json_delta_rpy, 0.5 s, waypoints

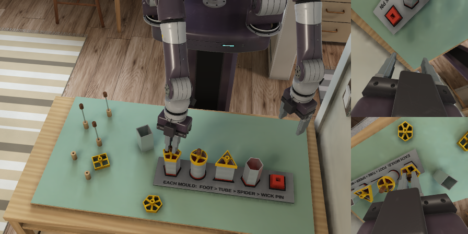R 553 -72 1001, 21 -6 -98, -25 -97 1, 12. L 432 295 1043, 0 0 -100, -76 -65 0, 69. Base. Camera 1287 50 2018, -64 -10 -76, -15 99 0

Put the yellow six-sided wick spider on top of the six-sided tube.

{"right": {"position": {"x": -0.5, "y": 0.1, "z": -1.3}, "rotation": {"roll": -0.1, "pitch": 0.0, "yaw": 0.0}, "grip": 0.37}, "left": {"position": {"x": 0.1, "y": -0.1, "z": 0.0}}, "base": {"forward": 0.0, "left": -0.2, "turn_left": 0.0}}
